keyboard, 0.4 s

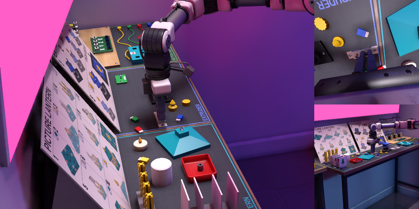R -37 737 1282, 0 100 0, 17 0 -98, 7. Camera 763, -3 48 88, 100 7 0

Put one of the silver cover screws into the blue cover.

> r24 w4 e3 x7
